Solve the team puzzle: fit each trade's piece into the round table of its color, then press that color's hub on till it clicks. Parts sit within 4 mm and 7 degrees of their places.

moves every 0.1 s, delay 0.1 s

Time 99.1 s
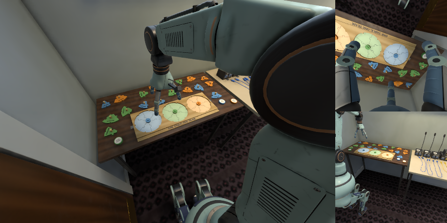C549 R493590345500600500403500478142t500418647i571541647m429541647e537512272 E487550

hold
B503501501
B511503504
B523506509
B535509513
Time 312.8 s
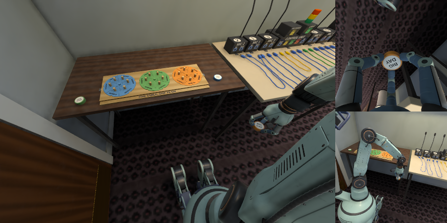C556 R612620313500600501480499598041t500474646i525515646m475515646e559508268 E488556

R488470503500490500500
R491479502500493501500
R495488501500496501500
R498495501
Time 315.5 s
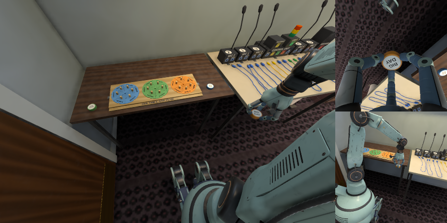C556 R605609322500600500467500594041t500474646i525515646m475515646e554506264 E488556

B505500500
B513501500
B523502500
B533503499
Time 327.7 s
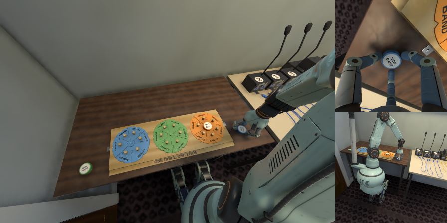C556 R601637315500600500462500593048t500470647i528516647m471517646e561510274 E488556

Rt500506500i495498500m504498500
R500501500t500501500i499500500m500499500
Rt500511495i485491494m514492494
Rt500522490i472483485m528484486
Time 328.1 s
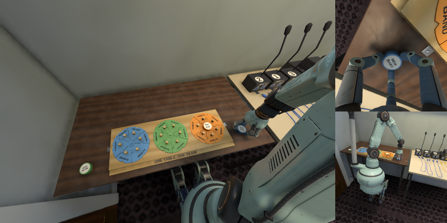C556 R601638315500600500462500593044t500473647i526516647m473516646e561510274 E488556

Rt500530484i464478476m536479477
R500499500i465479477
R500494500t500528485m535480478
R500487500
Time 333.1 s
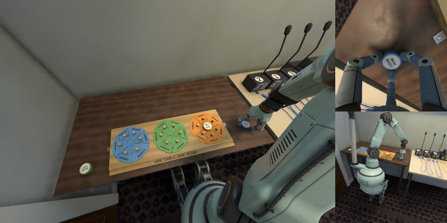C556 R609638323500600500451500587045t500470647i527515647m472516647e566513279 E488556

Rt500518493i479487490m521488490
Rt500528486i467481479m532481480
Rt500530484i464479475m536479476
R500499500i464480476m535479477
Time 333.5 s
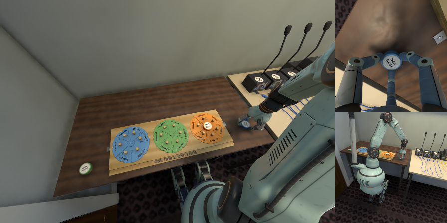C556 R609638322500600500451500587041t500473646i525514646m474515646e566513279 E488556

R500494500t500529485i465480477
R500487500t500528486
R499478500m533481478
R498473500500501500500
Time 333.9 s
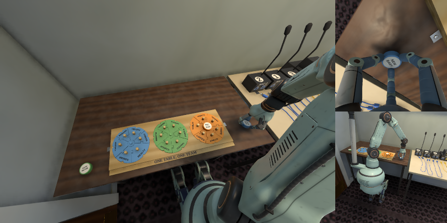C556 R609634322500600500451500587038t500474645i524515646m477514646e565512278 E488556

R493474499500502500500
R484483497500504500500i466477477m532481479
R468492495500507500500
R454497493500510500500
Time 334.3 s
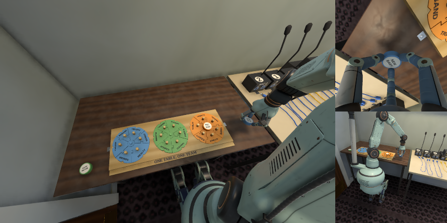C556 R604625322501600501455500589038t500474645i524515646m477514646e559509271 E488556

R445499491500512501500
R442500489500514501500
R442500489499514501500
R439500490499514501500
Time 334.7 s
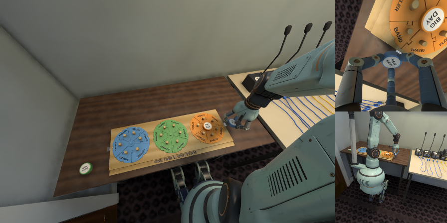C556 R580624317501600500472500596038t500474645i524515646m477514646e550505261 E488556

R440500490500513501500
R441500490500513501500i467477477m533482478
R440500490500514502500
R439500490500514502500
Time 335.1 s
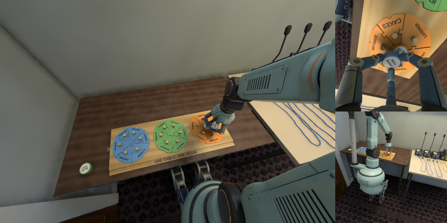C556 R551624313501600500495500600038t500474645i524515646m477514646e547503249 E488556

R439500489500514502500
R439500490500514502500
R438500490499514501500
R440500490499513501500
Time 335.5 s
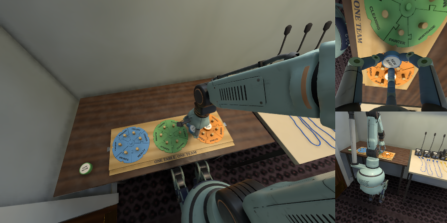C556 R528624308501600500513499599038t500474645i524515646m477514646e550503248 E488556

R440500489500513502500
R439500489500514502500
R438501490499514501500
R438501490499514501500i467476477
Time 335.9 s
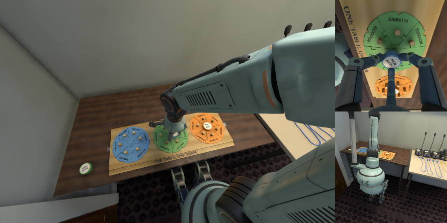C556 R500624303501600500535499594038t500474645i524515646m477514646e546505258 E488556

R439500490500514502500
R440500490500514502500
R440501490499514501500
R442501490499513501500
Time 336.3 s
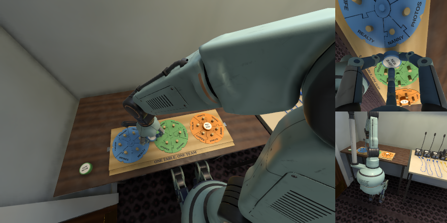C556 R477624299501600500552499585038t500474645i525514646m478514646e537507264 E488556

R446501491500512501500
R454501492500510501500
R469503495500507501500
R482506497500504501500
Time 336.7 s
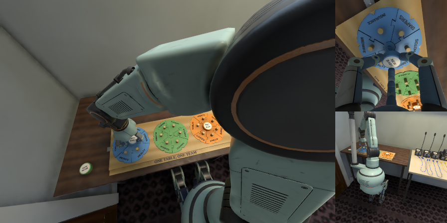C556 R456624296501600500565499576038t500474645i525514646m478514646e523512268 E488556

R492509499
R498512500
R500510501
R500507500
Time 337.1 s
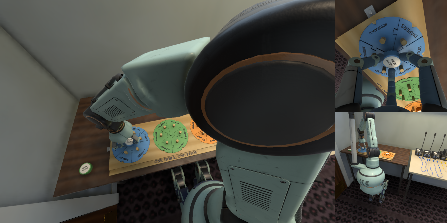C556 R453629295500600500567500574038t500474645i525514646m478514646e518515270 E488556

R500504500
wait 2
Rt501527487i466477477m531481479
hold
R500499500
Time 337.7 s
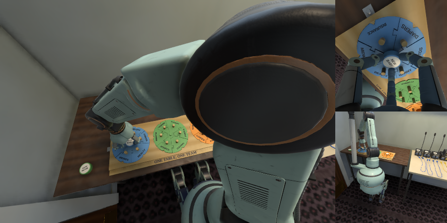C556 R453630295500600500567500574038t500474645i525514646m478514646e517515270 E488556

R500498500
R500498500500500498500
R499499500499500496500
R498500500499500494500
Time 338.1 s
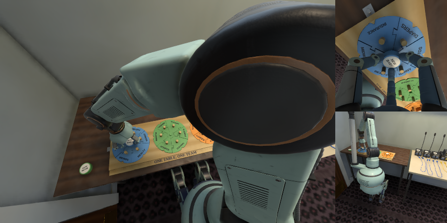C556 R453629295502600500567499574038t500473645i525514646m478514646e517515270 E488556

R498500500498500491500
R499501500498500489500
R498501500498500490500
R498500500499500493500
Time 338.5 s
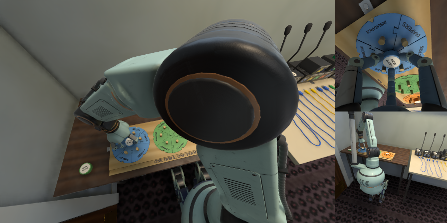C556 R453629295517599497566491574038t500473645i525514646m478514646e510520272 E488556

R499500500500500495500t501528486i465477476m530481479
hold
hold
hold
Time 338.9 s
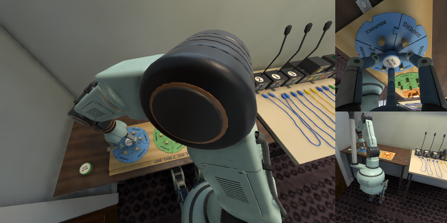C556 R452629295521598497566488574038t500474645i525514646m477514646e507521272 E488556

R500501500499500500500
R500502501
R500504501
R500505500
R500505500
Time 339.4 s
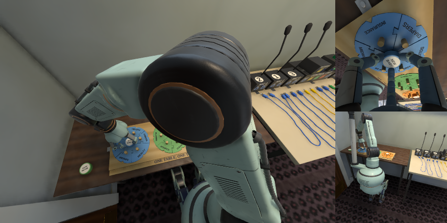C556 R452630295521598496566489574038t500474645i525514646m477514646e507522273 E488556

R500504500
R500504500
R500505500
R500506500t501527487m530482480
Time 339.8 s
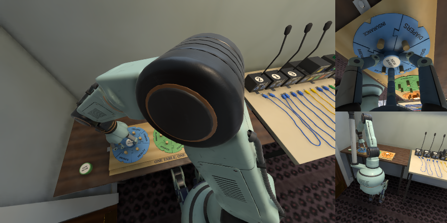C556 R452632295521598496566489574038t500474645i524514646m477514646e506522273 E488556

R500508500
R500510500t501527487i467477477
R500511500t500528486i466480478m532481478
R500513500
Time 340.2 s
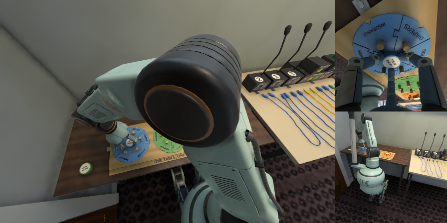C556 R452633296521598496566489574038t500474645i524514645m477514645e505523274 E488556

R501514500
R501515500
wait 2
R501509500
R501503500
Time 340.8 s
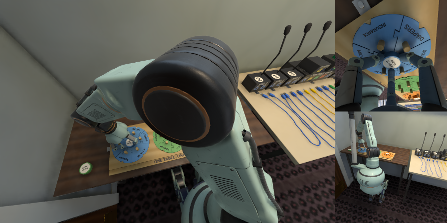C556 R452633296522598496566488574038t500474645i524515645m476514645e505523274 E488556

R501500500
R501498500
R501498500
hold
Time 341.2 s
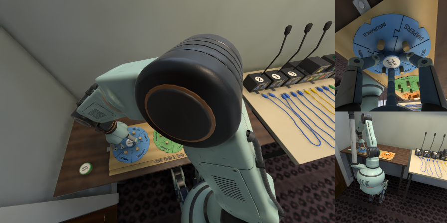C556 R452632295521598496566489575038t500474645i524515645m477514646e506522273 E488556

hold
R500500500
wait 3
Rt500517493i478487489m521488489
R501499500t500503499i496497499m504498499
R501498500t500498500i501501500m498501500
Rt500497500i503501500m496502500
Rt500497500i502501500
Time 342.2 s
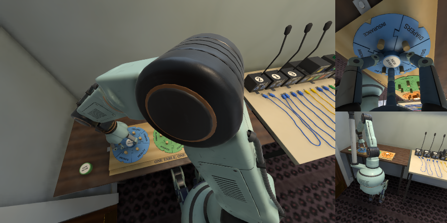C556 R452632295521598496566489574041t500472646i526516646m477514646e506522273 E488556

Rm497502500
hold
Rt500499500m498501500
Rt500498500i501501500
Rm498501501
Rt500498501i502501501
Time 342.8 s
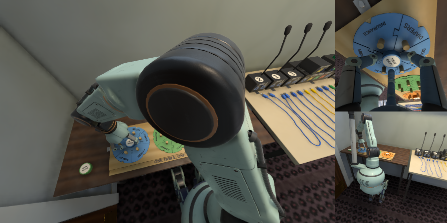C556 R452632295521598496566489574049t500468646i528517646m472517646e506522273 E488556

hold
Rm499500500
R500499500t500490500i508504500m491505500
R500496500t500490500i509505500
R500492500
R500487500t500497500
